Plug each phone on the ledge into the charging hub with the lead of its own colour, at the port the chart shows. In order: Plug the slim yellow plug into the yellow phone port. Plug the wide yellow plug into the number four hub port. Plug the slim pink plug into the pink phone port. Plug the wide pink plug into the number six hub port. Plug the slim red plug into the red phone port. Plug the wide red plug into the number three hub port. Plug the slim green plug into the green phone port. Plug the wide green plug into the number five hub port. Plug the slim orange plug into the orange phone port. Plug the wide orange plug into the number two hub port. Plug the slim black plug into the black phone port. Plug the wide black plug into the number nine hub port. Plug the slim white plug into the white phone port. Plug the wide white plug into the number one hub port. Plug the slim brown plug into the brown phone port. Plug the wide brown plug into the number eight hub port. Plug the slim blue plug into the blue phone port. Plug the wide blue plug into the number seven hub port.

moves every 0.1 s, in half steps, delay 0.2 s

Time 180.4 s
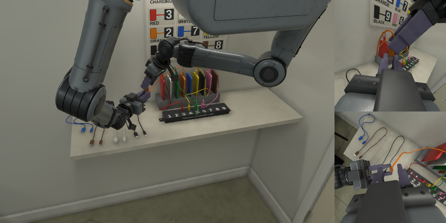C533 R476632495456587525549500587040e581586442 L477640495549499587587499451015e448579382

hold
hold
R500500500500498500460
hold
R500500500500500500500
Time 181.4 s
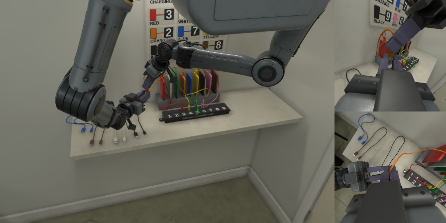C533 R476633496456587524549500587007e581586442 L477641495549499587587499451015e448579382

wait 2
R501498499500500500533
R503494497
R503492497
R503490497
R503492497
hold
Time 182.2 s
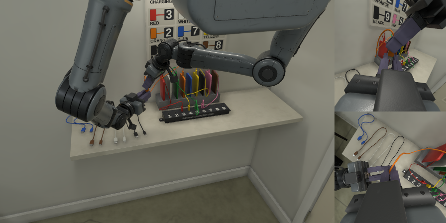C533 R476632496456586525549500587021e582586442 L477640495549499587587499451015e448579382

R503494497
R506490497
R504492498
hold
R496506502
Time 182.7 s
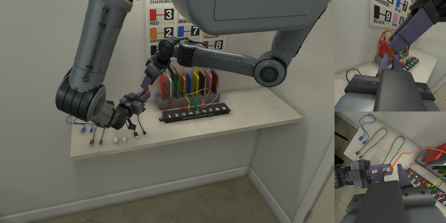C533 R477630495456587525549500587040e583586442 L477640495549499587587499451015e448579382

R493514505
R493516505
R493514505
hold
hold
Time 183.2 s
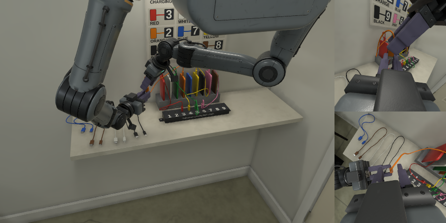C533 R476633496456587525549500587040e581586442 L477640495549499587587499451015e448579382

R500500500
R500500500500500500460
R500500500
hold
hold
hold
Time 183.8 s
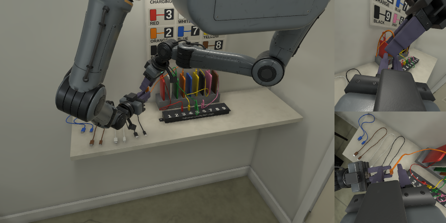C533 R475633496456586525549500587028e581585442 L477640495549499587587499451015e448579382

hold
hold
hold
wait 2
R499500499500500500514
hold
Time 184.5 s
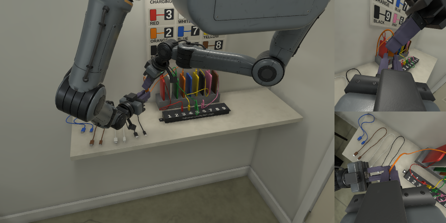C533 R476633496456586525549500587007e581585442 L477641495549499587587499451015e448579382

hold
hold
hold
hold
R501502501
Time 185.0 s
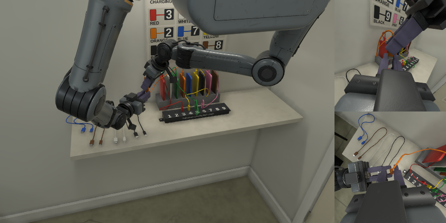C533 R475634496456586525549500587021e581585443 L477640495549499587587499451015e448579382

R503504500
R501506499
R501506499
hold
hold
R501500499500500500479
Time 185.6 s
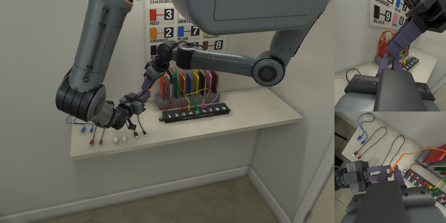C533 R476635496456586525549500587021e581586442 L477640495549499587587499451015e448579382

hold
R500500500
hold
hold
hold
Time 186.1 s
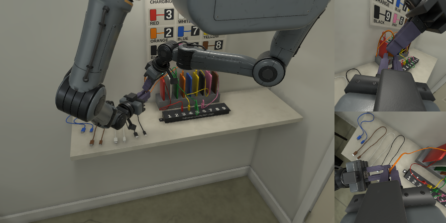C533 R476635496456586525549500587007e581586442 L477641495549499587587499451015e448579382

hold
hold
L501500501500500500514
L501500501500500500511
hold
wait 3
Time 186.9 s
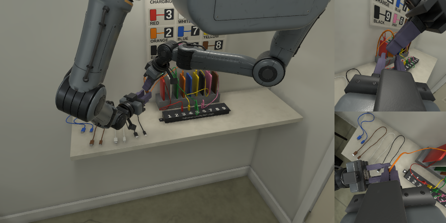C533 R476635496456586525549500587007e581586442 L477640495549499587587499451026e448579382

L495500490500500500494
L486500476
R507500501499504501500 L480506465492498500500
R519502504500508503500 L479514467480492501500
R540504507501516501500 L485522475472488504500
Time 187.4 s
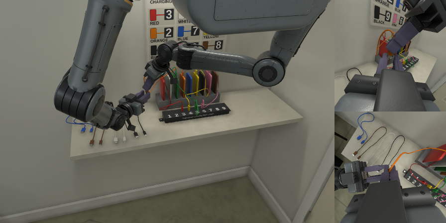C533 R476635496456586525549500587007e582586442 L475641492549500587587499451020e447578378

R561506510503528503500 L491526486468486503500
R574506514504534504500 L495526493466486501500
R578506513504536504500 L498526496466486504500
R577508514504536504500 L499526499466486504500
R574514517506536503500 L499526499465486503500
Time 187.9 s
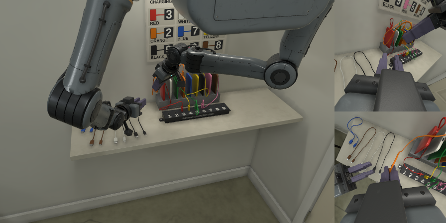C533 R491636498460584536568500574007e596587441 L472647487538526589592489464020e450575368

R569526520504536501500 L499524499465486503500
R559538522501536501500 L499524499466486504500
R542560525496534499500 L499524499466486504500
R520580532493530496500 L500524497466486504500
R501586531493524496500 L498524496466486504500
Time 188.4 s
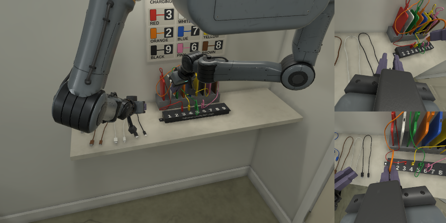C533 R509643503473583550589501547007e601587439 L471654486525555579597483481020e454576367

R494580527491520497500 L498524496465486503500
R495562520493514499500 L501524496465486503500
R496536513496508499500 L500522497466486501500
R499518504499504499500 L500524494466486501500
L500522494466488504500
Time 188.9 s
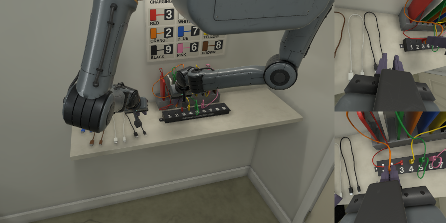C533 R509663511485586548596501528007e588587440 L471661485514579560598482500020e458579372

L501522493466488504500
L501522493465486503500
L501520493465486503500
L501520493465486503500
L500520494465486503500
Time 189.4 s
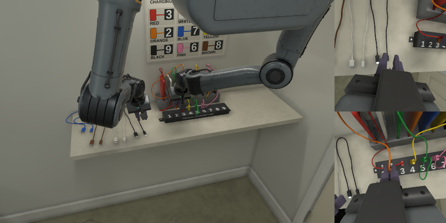C533 R509665511486587548596500527007e587587441 L471667483506594533598488518020e463584383

L500518494466486504500
L503514494472490504500
L501510496479492502500
L500506497487494502500
L501504499494498500500
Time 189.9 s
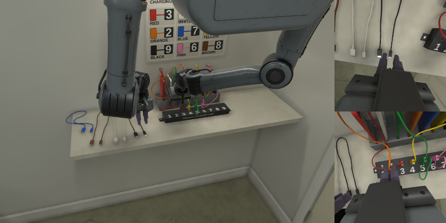C533 R509665511486587548596500527007e587587441 L472672482501600504595498532020e470587396

hold
hold
hold
hold
R501510501 L503506494
R502520504 L507516487500498500500
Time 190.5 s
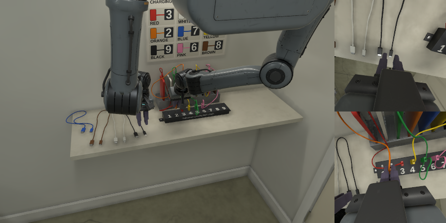C533 R509665511486587548596500527007e587587441 L472672481500600500594500533020e470587398

R500524508 L513530477
R501522514500502500500 L516540471500496500500
R499514516 L512540478
R496506513 L505534491
R497504509 L500524500
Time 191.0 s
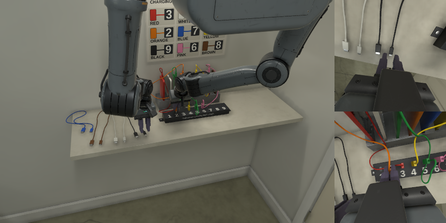C533 R510670514487587548596500526007e584586442 L475681476500600500593500536020e469587395

R500504503 L500518500500500500480
R501506499
R500506500 L500502500
R500506503
R501510501
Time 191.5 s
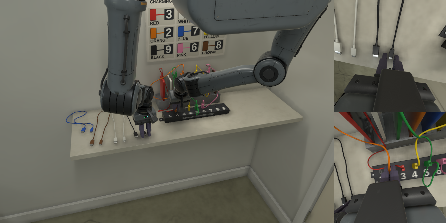C533 R509671514487587548596500526007e583586443 L475685476500600500593500536012e468587397

R501512501
R501516501
R503516500
hold
hold
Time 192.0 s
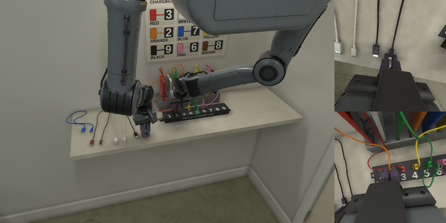C533 R509672515486586549596501526007e582586443 L475685476500600500593500536011e468587397

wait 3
L503500497
hold
L501500496
hold
hold
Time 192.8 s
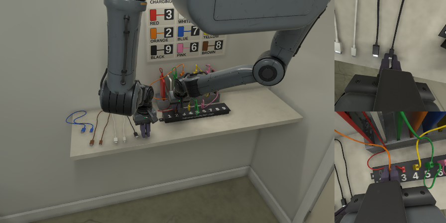C533 R509672515486586549596501526007e582586443 L475685476500600500593500536011e468587397

hold
R505512494
R505516494
R505518494
R507520493
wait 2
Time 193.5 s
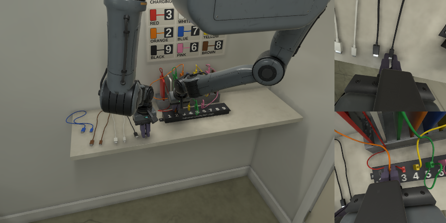C533 R509673515486586549596501526007e582586443 L475685476500600500593500536011e468587397

R504510493
R503504494
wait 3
R503504494497500497514
hold
hold
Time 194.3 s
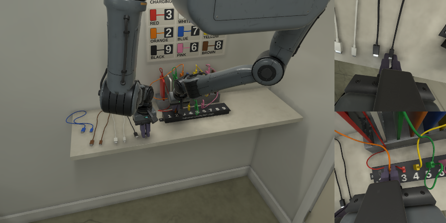C533 R509673515486586549596500526007e581586444 L475685476500600500593500536011e468587397

hold
L500498500
L500482500
L501464501501500501500
L503446508511504500500
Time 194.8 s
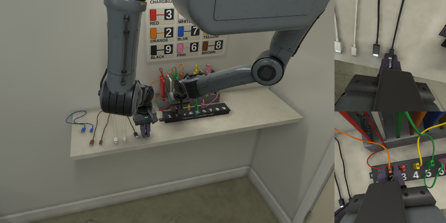C533 R509674515487587548596500526021e581585444 L475683475500600500593500536011e469587396

L506438514521510498500
L509448517530512497500e470488453
L511464521534514499500e457484458
L509472522535516497500
L512476522535516497500
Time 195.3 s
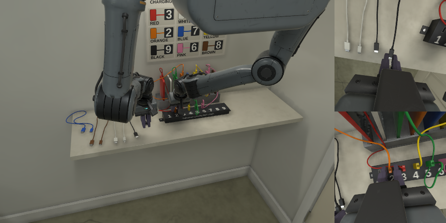C533 R509674515487587548596500526021e581585444 L477670479501598517596494528011e463584385

L511478521535514497500
L511478521535514497500
L511478521535514497500
L512476519535514497500
L512476519535516497500
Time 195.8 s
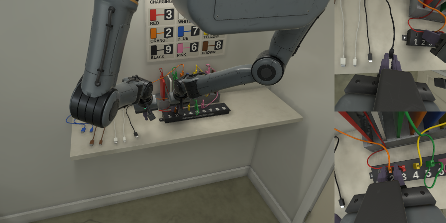C533 R509674515487587548596500526021e581585444 L479664485508587548598485510011e455580377

L512478519535516497500
L512476519535514497500
R501498499 L513476518534514496500
R503484491 L511476518534514496500
R505468483501498501500 L509476517534514499500
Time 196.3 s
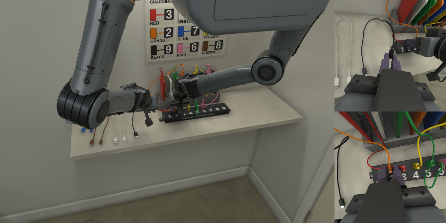C533 R509674515487587548596500526021e581585444 L483657490519567572598482491011e452578373

R509444476503494503500e549510483 L512474517535514497500
R510426471504490501500 L515474516535516497500
R507410471506486503500 L515474516535516497500
R503402470509480503500 L510474515535514497500
R499402472509472503500 L512474514535514497500
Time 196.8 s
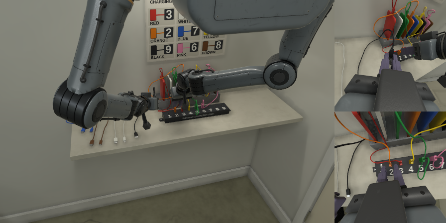C533 R511659509483585549595500532021e595587439 L486650495532540586595486471011e450578375

R489408474506468503500 L515474514534514499500
R477424478503464500500 L513472515532514497500
R467442483500462497500 L510474512531514496500
R463456487497462497500 L506482508525512499500
R460464487496462496500 L505488507517508499500
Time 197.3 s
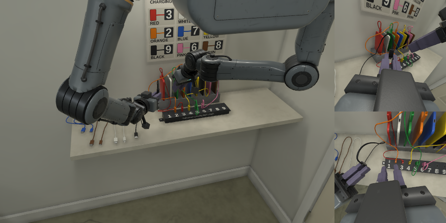C533 R508635501468583546582500558021e606587440 L490642498544510589590496456011e450580382

R460468487496462496500 L503494503508504500500
R457472490496464496500
R456492495496468496500
R456512500497474497500
R466526504497486500500
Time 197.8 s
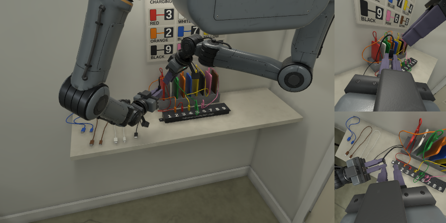C533 R497626498458586529556499583021e596587436 L491640500549500587587501451011e449580385

R478532509
R486528509500500500500
R489520506
hold
R499504501
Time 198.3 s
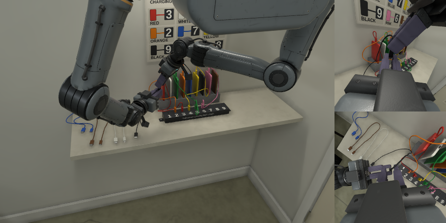C533 R489633500456587524549500587021e589587436 L490640500549500587587501451011e449580385

hold
R500500500500500500479
hold
hold
hold
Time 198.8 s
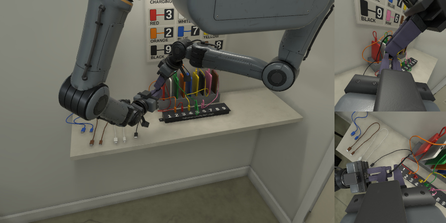C533 R489634500456587524549500587014e588587436 L490640500549501587587501451011e449580385

hold
hold
hold
hold
hold
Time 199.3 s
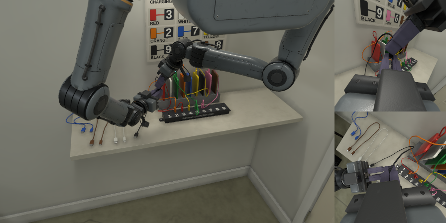C533 R489634500456587524549500587006e588587436 L491640500549501587587501451011e449580385

hold
hold
L499500501
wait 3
L500500500501500499514
L499498501501500499511
hold
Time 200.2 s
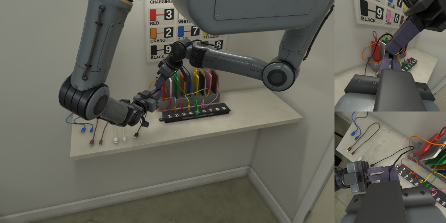C533 R489634500456587524549500587006e588587436 L490640500549500587587501451011e449580386

hold
hold
hold
L497502489
L488502475
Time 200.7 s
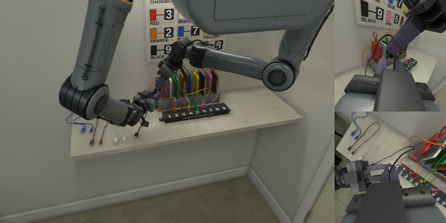C533 R489634500456587524549500587006e588587436 L490640500549500587587501451022e449580386

L479506464492498503500
L473516461480496506500
L470524467472494510500
L477528481468494511500
L481530491465494511500
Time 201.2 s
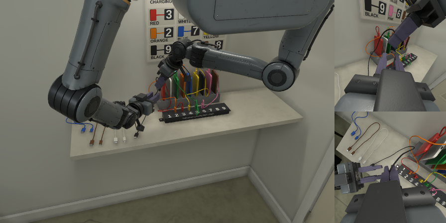C533 R489634500456587524549500587006e588587436 L484643491546513588589498454022e445576377

L483530495465494511500
L484528494466494513500
L484528494465494514500
L484528494464494513500
L484528494465496511500
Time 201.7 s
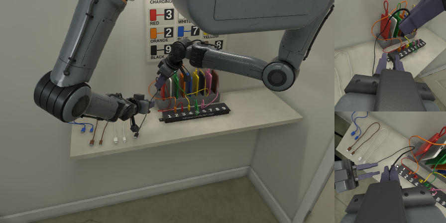C533 R489634500456587524549500587006e588587436 L480651489538546580592495460022e441573374

L484528494466496513500
L484526494466494513500
L486526492465494511500
L484526491465494511500
L484524491465494514500
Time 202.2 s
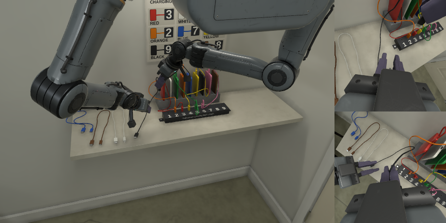C533 R489634500456587524549500587006e588587436 L475659487527574562594493467022e438573378

L484524491465494514500
L484524491465494511503
L484524491465494511500
L483524489465494511500
L483524489465494511500
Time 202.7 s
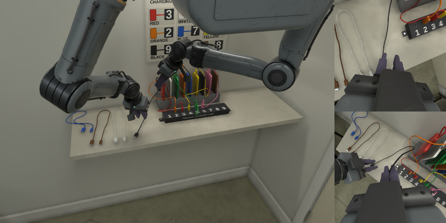C533 R489634500456587524549500587006e589587436 L470666484513594533597495476022e440576389

L483522489465496514500
L485522489466496513500
L487518491471494511500
L491512492478496506500
L496506496486498503500
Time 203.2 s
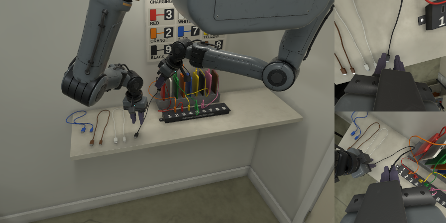C533 R489634500456587524549500587006e589587436 L466672482502600506598499481025e447581403

hold
hold
hold
hold
hold
L498508490
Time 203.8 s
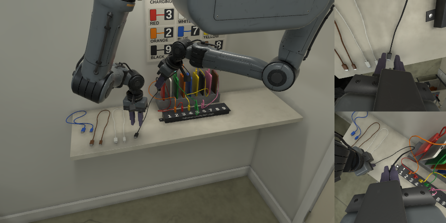C533 R489634500456587524549500587006e588587436 L466672481501600500598499482025e449581406

L495516479
L493528461
L491536451500502503500
L493538461
L496536480
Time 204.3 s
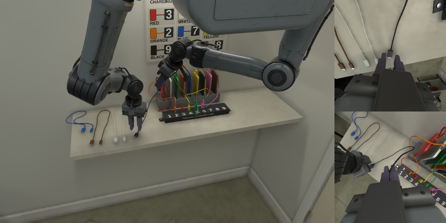C533 R489634500456587524549500587006e588587436 L464678474500600500598500481025e446581401

L498528496
L499520499
L499512499
hold
L501500501
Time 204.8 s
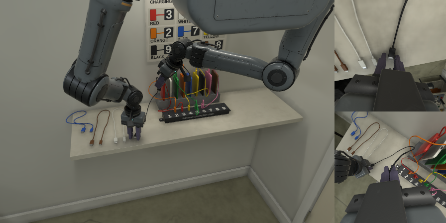C533 R489634500456587524549500587006e588587436 L463685471499600500598501481025e446580402

L501500501500500500475
hold
hold
hold
hold
hold
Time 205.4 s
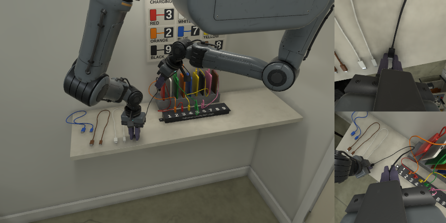C533 R489634500456587524549500587006e588587436 L464685471500600500598500481015e446581402

L500490500
L500472500
L504452504506500497500
L515436514515502495500
L522438520524504492500
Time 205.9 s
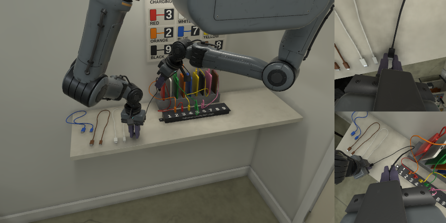C533 R489634500456587524549500587006e588587436 L464679472501600502598500481015e445580399

L529454527531506488500
L532468530535506486500
L532474530536506487500
R510498504500502500500 L532476530536506487500
R524496512501508501500 L532474530536506487500
